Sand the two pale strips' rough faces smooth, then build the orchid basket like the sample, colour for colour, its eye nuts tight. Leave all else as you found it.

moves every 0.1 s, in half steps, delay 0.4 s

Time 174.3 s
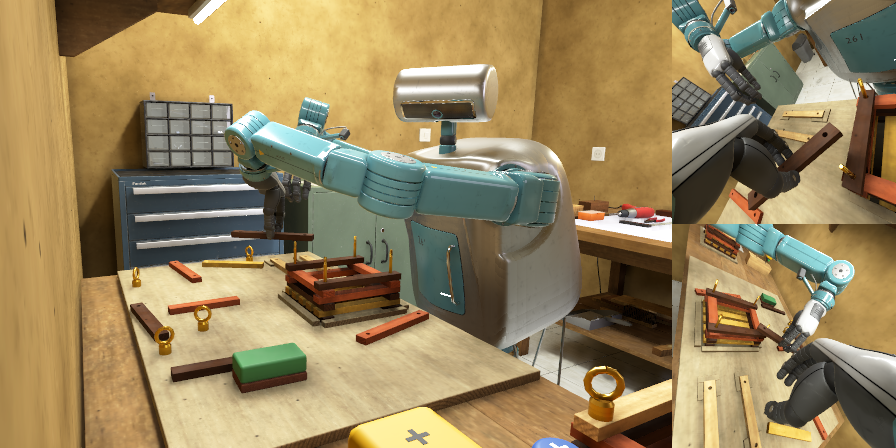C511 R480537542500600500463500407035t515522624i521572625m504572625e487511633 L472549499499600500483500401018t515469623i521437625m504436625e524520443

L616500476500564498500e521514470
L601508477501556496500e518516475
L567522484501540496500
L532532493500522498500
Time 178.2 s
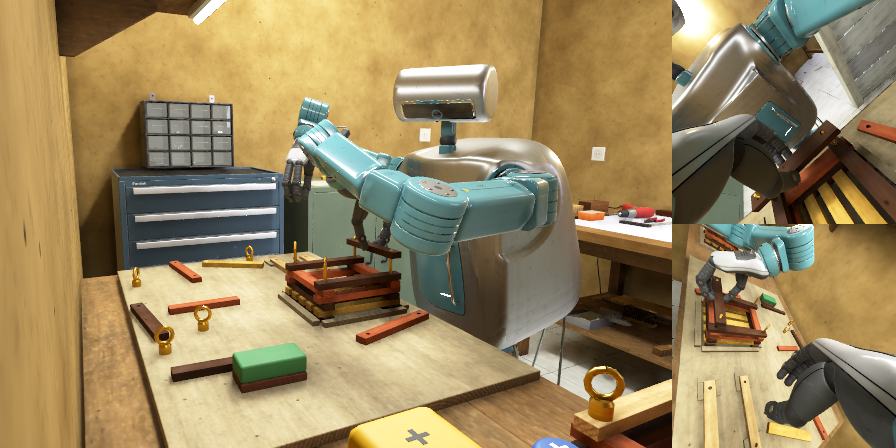C511 R480537542500600500462500407035t515522624i521572625m504572625e487511633 L519553489500600505411502454018t516469623i521437625m504436625e535529426

hold
L500500498505502503500
L499500496511502505500
Le510500490
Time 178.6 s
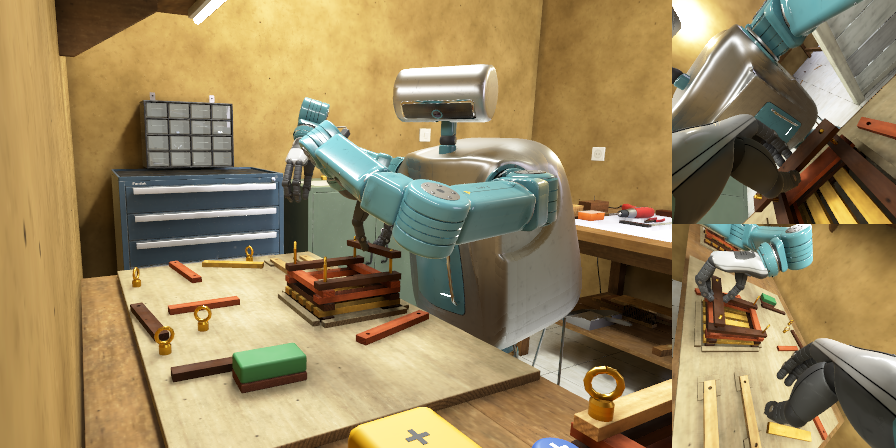C511 R480537542500600500462500407035t515522624i521572625m504572625e487511633 L519554489499600507411502455018t516469624i521437625m504436625e536530426

L500500500504498501500
L502498502
hold
hold
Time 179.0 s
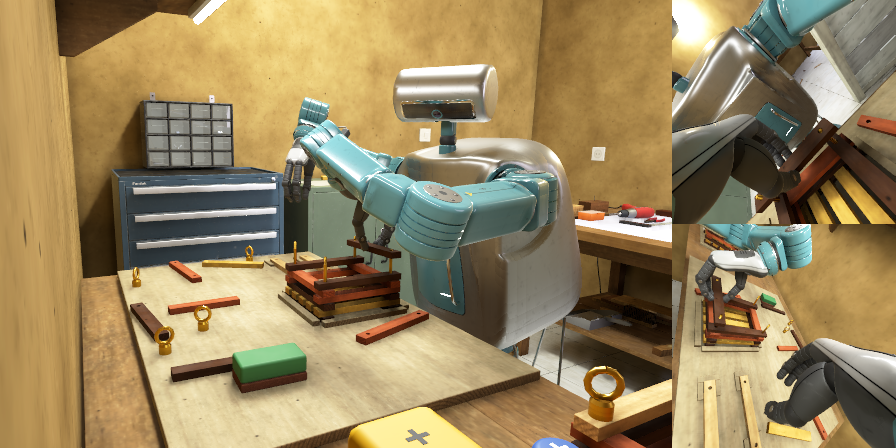C511 R480537542500600500463500407035t515522624i521572625m504572625e487511633 L519554489497599511410502456018t516469624i521437625m504437625e537531425

hold
L500500500495500497500t500489497
L500500502489500494500
hold
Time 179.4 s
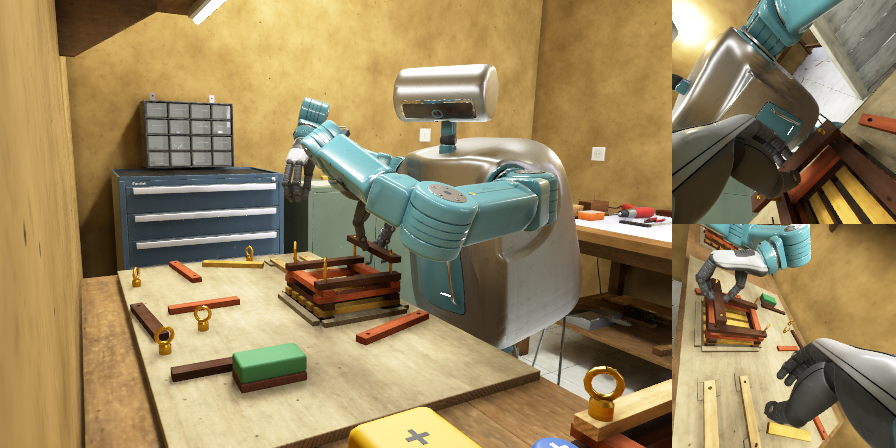C511 R480537542500600500463500407035t515522624i521572625m504572625e487511633 L519553489497599513411503455018t516469624i521437625m504437624e537531424

hold
L500500500
hold
hold
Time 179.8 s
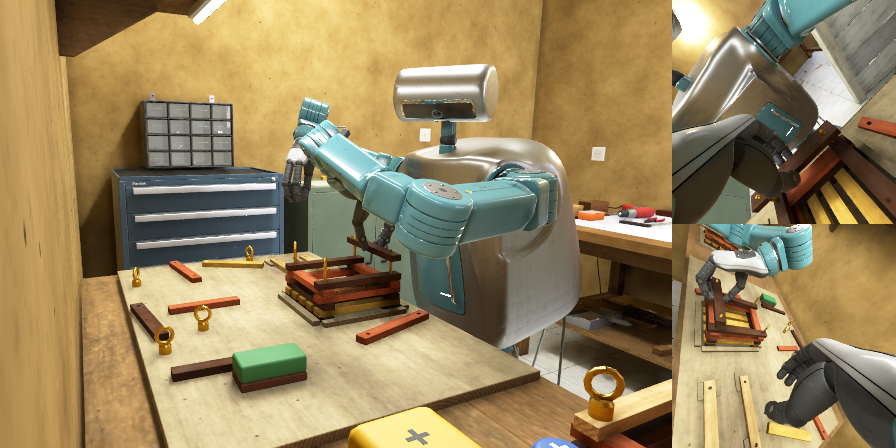C511 R480537542500600500462500407035t515522624i521572625m504572625e487511633 L519553489499600508411503455018t515469624i521437625m504437624e536530425

L500516500
L500530500498500500500
L500532500
L500526500t500491498i500505499m500503499
L500516500t500497500i500502500m500501500
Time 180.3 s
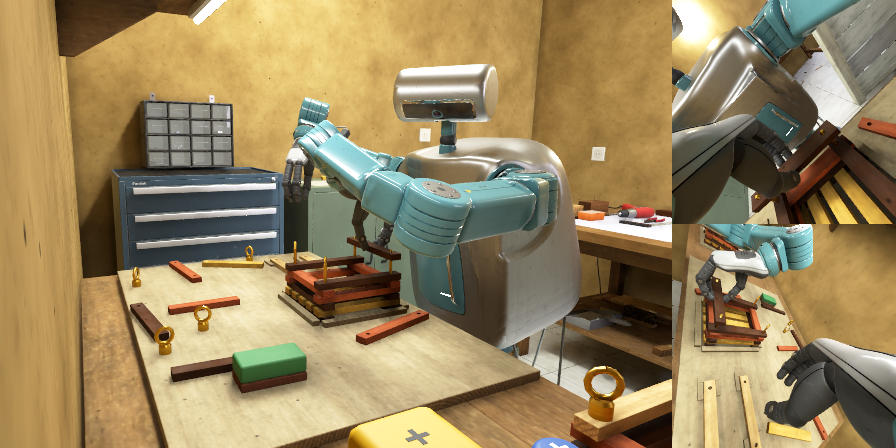C511 R480537542500600500463500407035t515522624i521572625m504572625e487511633 L519553489499600508411503455018t515469624i521437625m504437624e536530425

Lt500501500i500499500m500499500
Lt500501500i500499500m500499500
L500500500t500502500i500498500m500498500
Lt500502500i500498500m500497500
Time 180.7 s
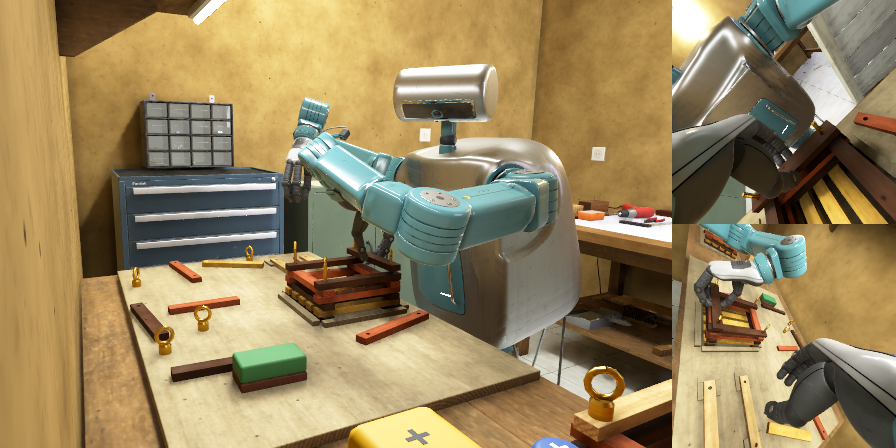C511 R480537542500600500463500407035t515522624i521572625m504572625e487511633 L519559489500600507411503455018t515469624i521437625m504437624e536533425

Lt500503500i500497500m500497500
Lt500503500i500497500
Lm500498500
L498494500t500503500i500497500m500497500
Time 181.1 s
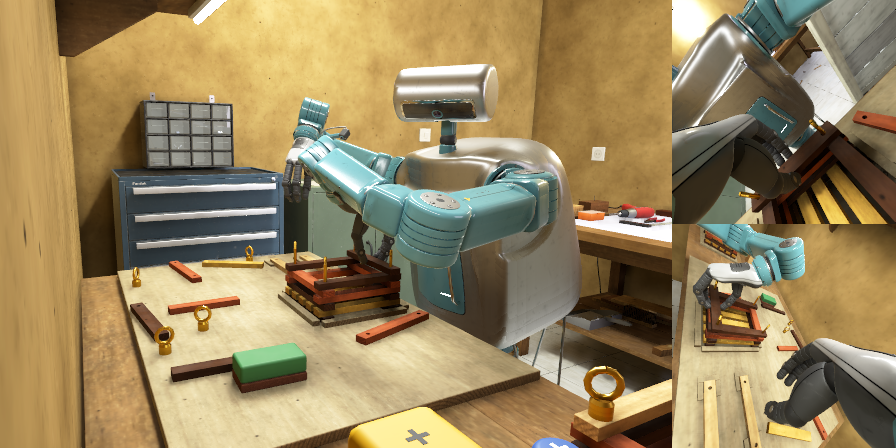C511 R480537542500600500462500407035t515522624i521572625m504572625e487511633 L519560489500600507411503455022t515471624i521435625m504435625e536534425

L497472497500494500500t500503500i500497500
L487458493500484500500
L465464484500464500500e514474485
L444480475500444500500e521480478
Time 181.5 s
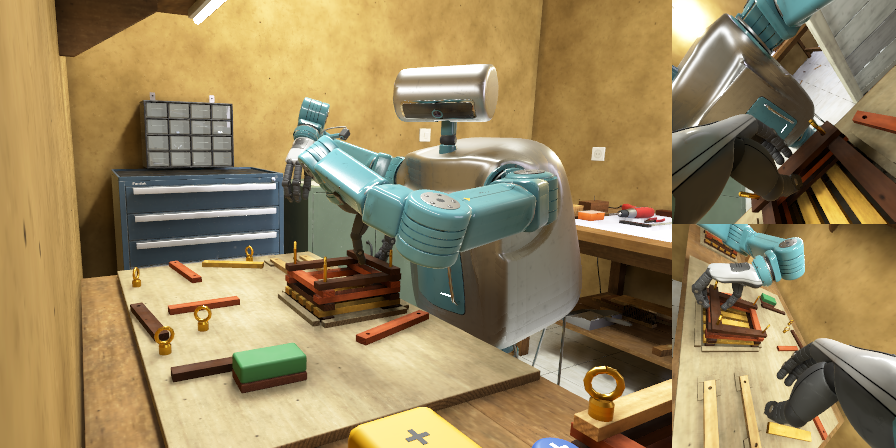C511 R480537542500600500462500407035t515522624i521572625m504572625e487511633 L519560489500600507411503455028t515474624i521432625m504432625e536534425

L435492471498436500500e523488478
L433496471498436500500e520492482
L433498471498436500500e518492483
L433498469498436500500e518494485
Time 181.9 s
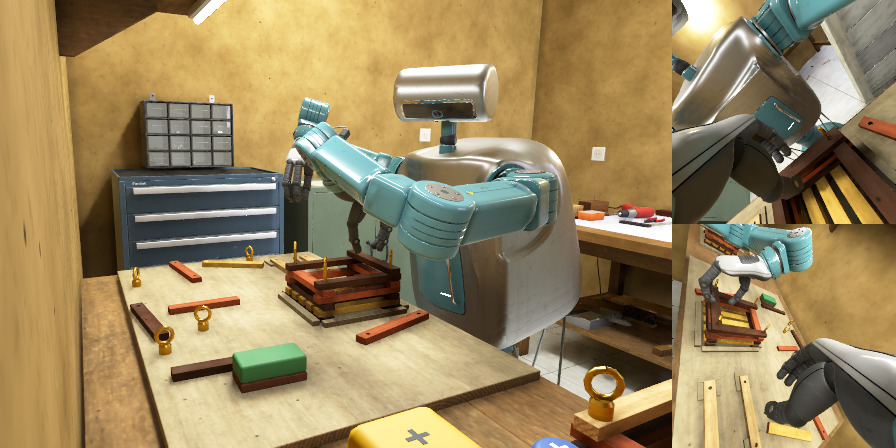C511 R480537542500600500463500407035t515522624i521572625m504572625e487511633 L516554487499600507418503443033t515477624i521429625m504429625e537530424

L431500468498436500500e517494487
L433500471500436502500e515492489
L433502471500436500500e512492490
L431502470498436500500
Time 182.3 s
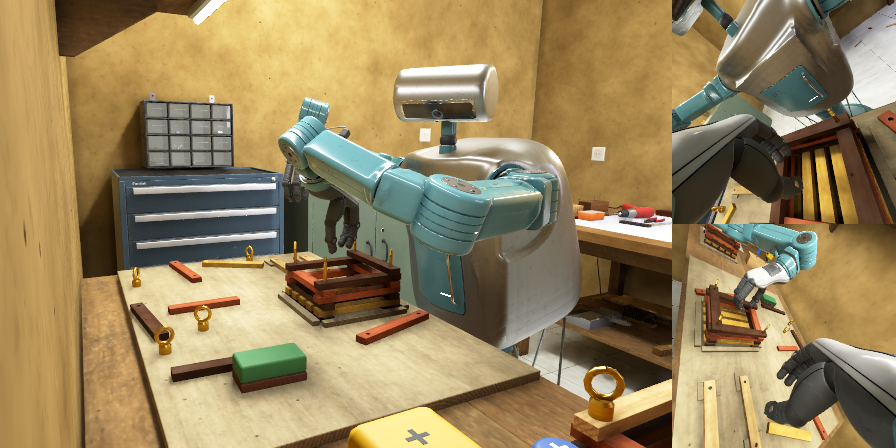C511 R480537542500600500463500407035t515522624i521572625m504572625e487511633 L502552481497600505452503412033t515477624i521429625m504429625e542527420

L433502471498438500500
L433502471500438500500
L433504471500436500500
L433504471500436500500
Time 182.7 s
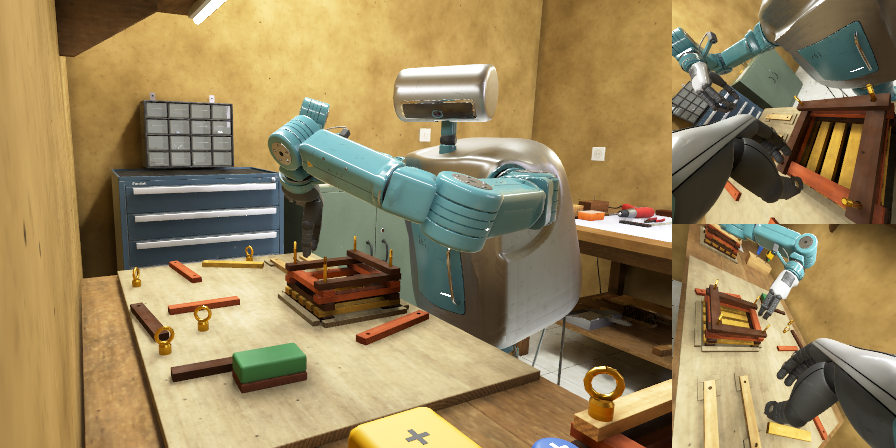C511 R480537542500600500463500407035t515522624i521572625m504572625e487511633 L487552475496600503498502400033t515477624i521429625m504429625e544526418

L433504471500436500500e495482505
L433506471498436500500
L432506473498436500500
L432508473500438500500
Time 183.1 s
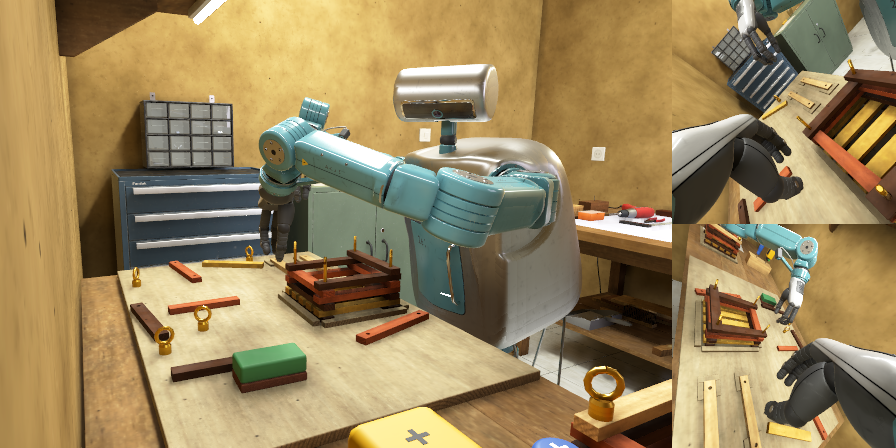C511 R480537542500600500462500407035t515522624i521572625m504572625e487511633 L473553468497600500544501410033t515477624i521429625m504429625e544525418

L432510473500438500500
L433512471500436500500
L435514471500436502500e468484536
L434516473500436502500e463484545
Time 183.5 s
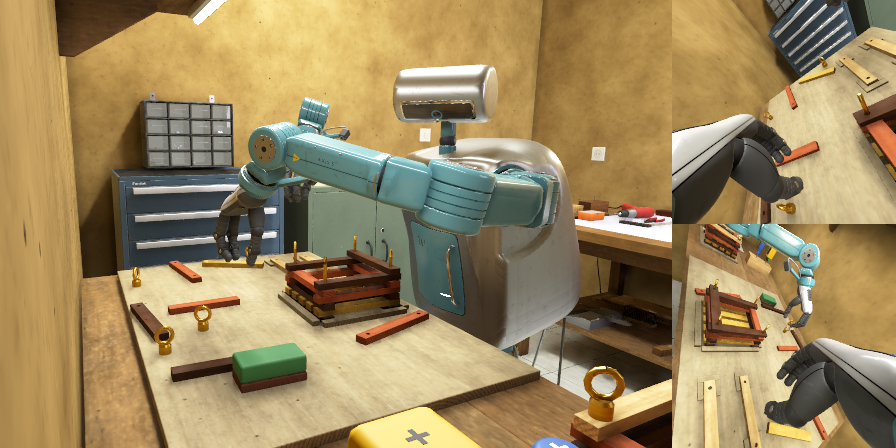C511 R480537542500600500462500407035t515522624i521572625m504572625e487511633 L458554461498600499580500440033t515477624i521429625m504429625e542521420

L434520473500436500500
L436524474500436500500
L440534475500436500500
L446540478500438500500
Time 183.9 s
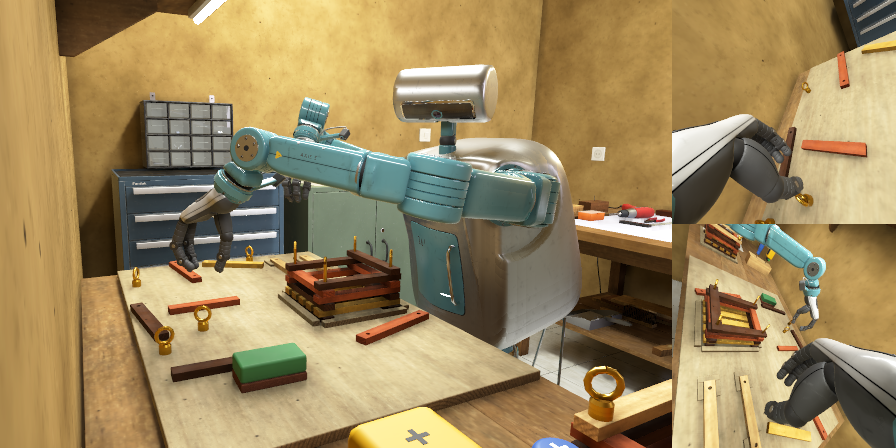C511 R480537542500600500462500407035t515522624i521572625m504572625e487511633 L446556456500600499597500476033t515477624i521429625m504429625e535518427

L460546485500444500500
L477544493498456500500
L490528498498476500500
hold
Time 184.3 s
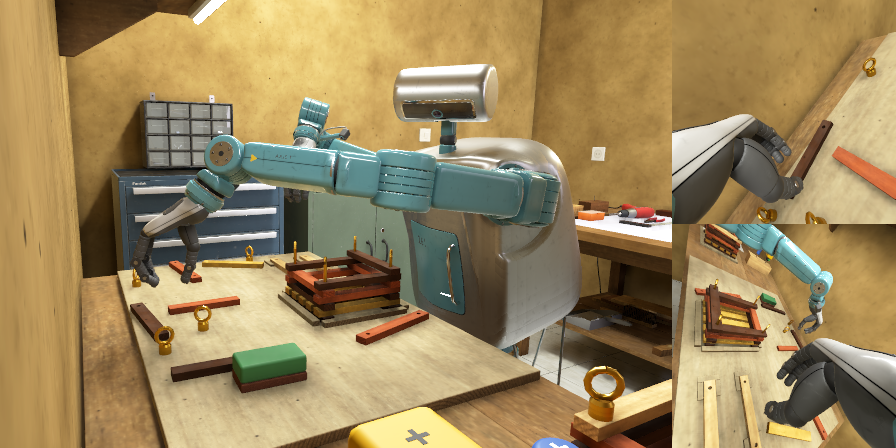C511 R480537542500600500462500407035t515522624i521572625m504572625e487511633 L431561449500600500596500529033t515477624i521429625m504429625e525518441

L500502500500498500500
hold
hold
hold
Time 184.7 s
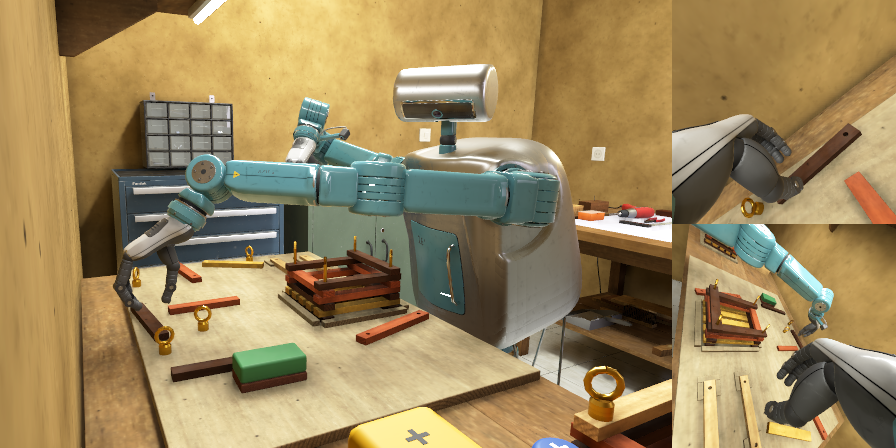C511 R480537542500600500462500407035t515522624i521572625m504572625e487511633 L425569447500600500582500557033t515477624i521429625m504429625e518523456

L502518502
L502534502
L500542500
L500536498t500497500i500503500m500502500
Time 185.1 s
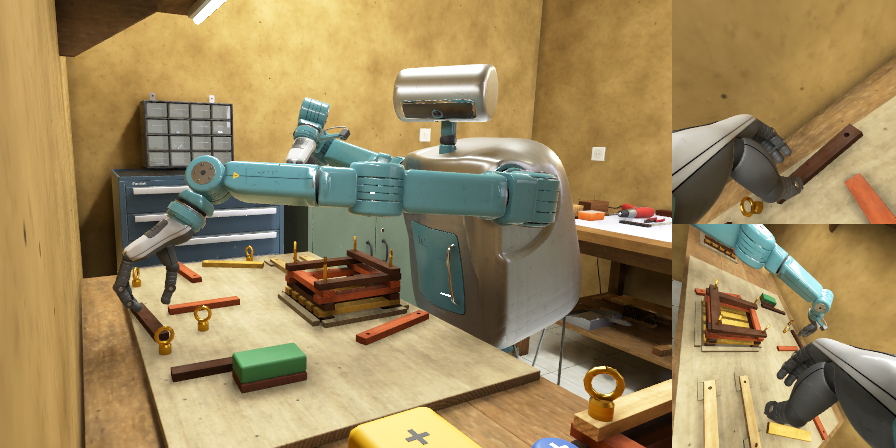C511 R480537542500600500463500407035t515522624i521572625m504572625e487511633 L425569446500600500582500558033t515477624i521429625m504429625e518523457

L500524500t500492500i500508500m500507500
L500510500t500488500i500512500m500511500
Lt500499500i500501500m500499500
L500502500t501496499i500503499m501500500
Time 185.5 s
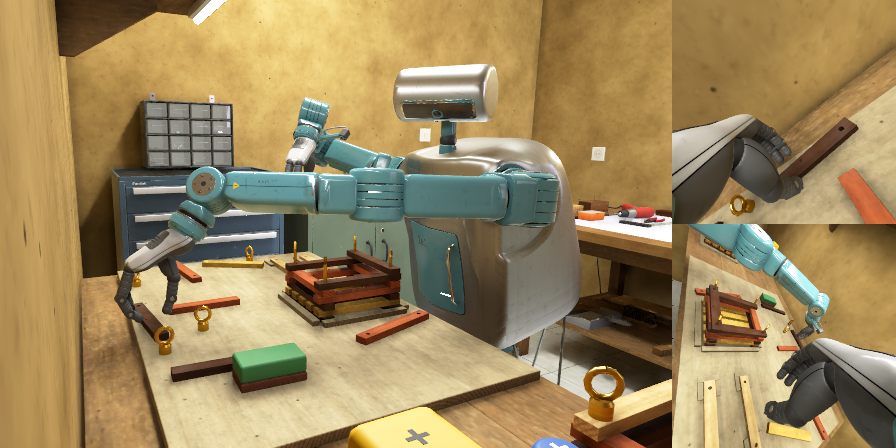C511 R480537542500600500462500407035t515522624i521572625m504572625e487511633 L425575447500600500582500558033t515477624i521429625m504429625e518526456

Lt501490497i500506498m500502499
L500502500t501487496i500509497m500504499
hold
Lt501488497i499509497m500504499
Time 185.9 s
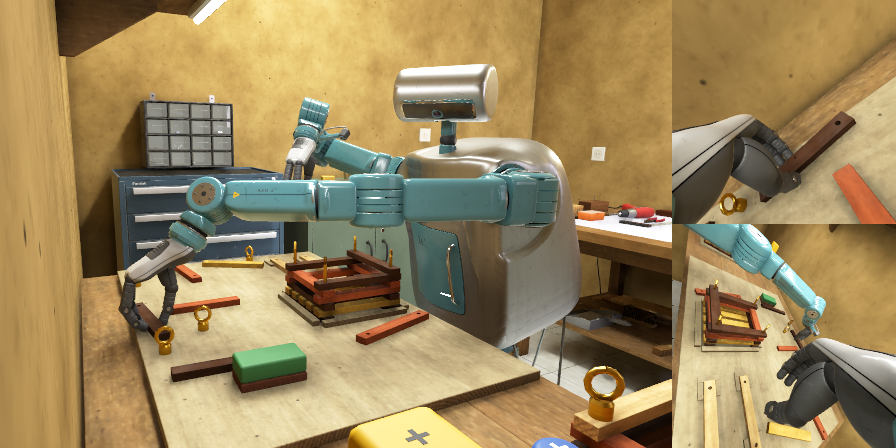C511 R480537542500600500462500407035t515522624i521572625m504572625e487511633 L425578447500600500582500558020t515471625i521436626m504436625e518528455

L500496500
L500474500500502500500
L504444501
L518414504500502502500e514444464
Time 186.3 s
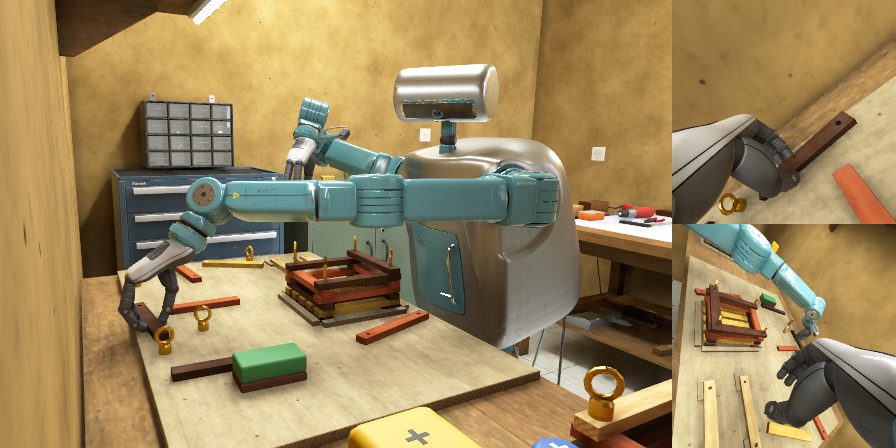C511 R480537542500600500462500407035t515522624i521572625m504572625e487511633 L425579447500600500582500558018t515469624i522437625m504435625e518528455

L534396512500504500500e528430449
L560400517500506500500
L578412525
L600430530502504498500
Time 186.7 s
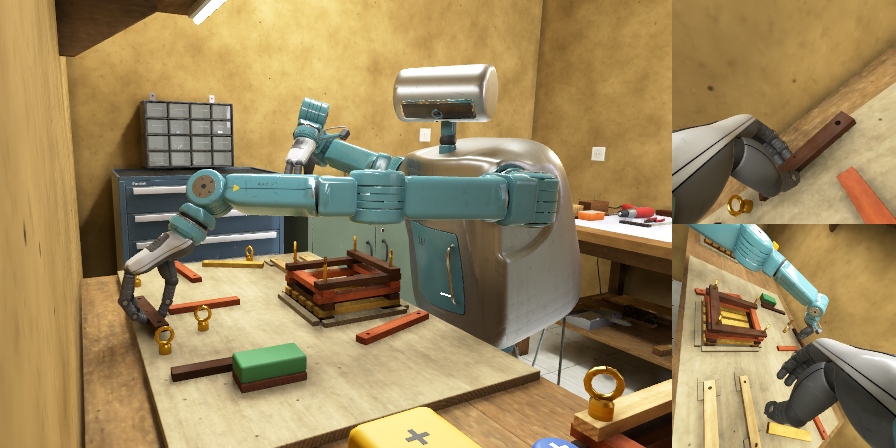C511 R480537542500600500463500407035t515522624i521572625m504572625e487511633 L425573447500600500582500557018t515469624i521437625m504436625e519525454

L615444538502506498500e567454427
L624460540500506498500e568462435
L628472541500506498500e565468445
L630484541501506496500e560480452
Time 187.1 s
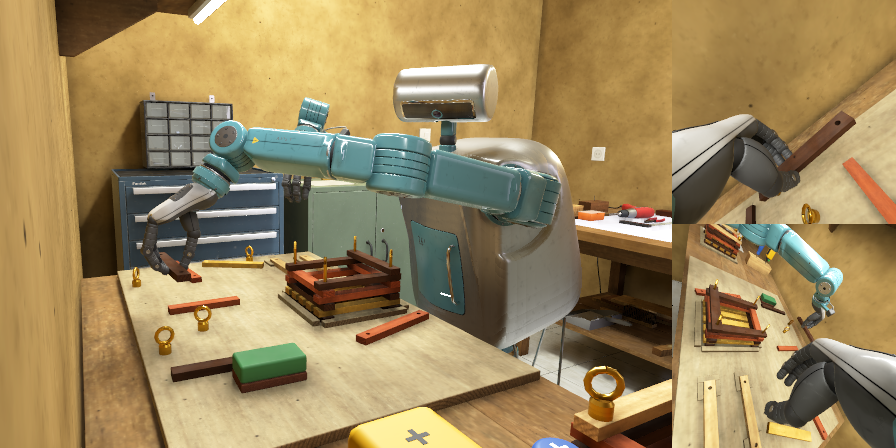C511 R480537542500600500463500407035t515522624i521572625m504572625e487511633 L436553450499600499584501554018t515469624i521437625m504436625e527511440

L630490541501506496500e556484461
L622498539e550486468
L607506536500504498500e540490476
L572520524500504498500e526498483
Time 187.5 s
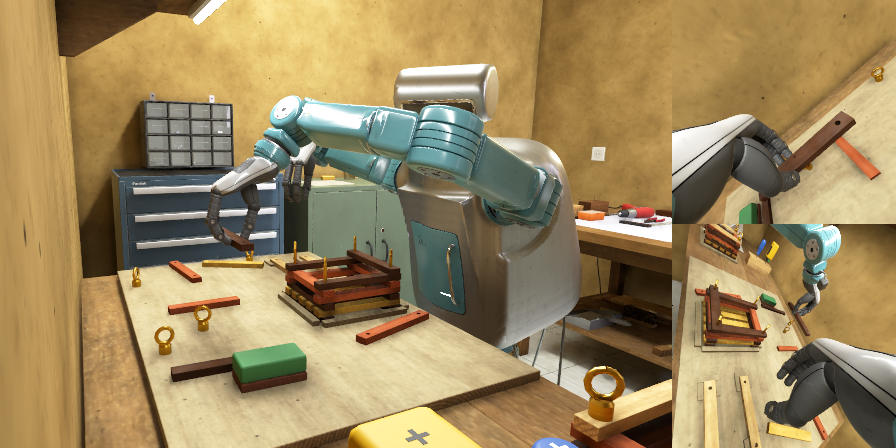C511 R480537542500600500463500407035t515522624i521572625m504572625e487511633 L462543459499600499586501551018t515469624i521437625m504436625e541503426

L538528513e510506490
L515524505
hold
hold
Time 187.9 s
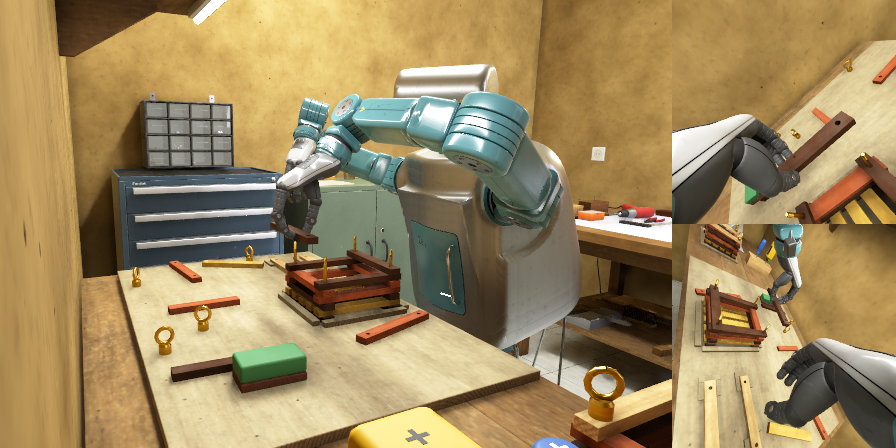C511 R480537542500600500463500407035t515522624i521572625m504572625e487511633 L487543467499600499588501548018t515469624i521437625m504436625e552500419

hold
L498504500502500498500
L498510500
L498516500502500498500
